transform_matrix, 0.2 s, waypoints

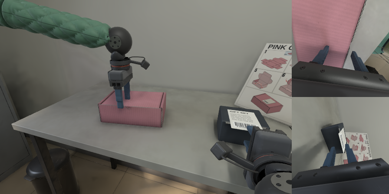R 588 -370 77, 98 -9 -18, 18 -2 98, 30. L 700 16 91, 1 0 -100, -100 -7 -1, 68. Base. Camera 225 -213 321, 88 27 -39, 28 -96 -3
right matrix: 0.089 0.181 0.980 0.588 0.996 -0.020 -0.086 -0.370 0.004 0.983 -0.182 0.077; gripper: 0.030
left matrix: 0.075 -0.997 0.005 0.700 -0.997 -0.075 0.001 0.016 0.000 -0.005 -1.000 0.091; gripper: 0.068
base: 0.000 0.000 0.000

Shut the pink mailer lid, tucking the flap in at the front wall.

right matrix: 0.089 0.180 0.980 0.587 0.996 -0.020 -0.086 -0.370 0.004 0.984 -0.181 0.078
left matrix: 0.075 -0.997 0.002 0.700 -0.997 -0.075 0.002 0.017 -0.001 -0.002 -1.000 0.085
base: 0.000 0.000 -0.001
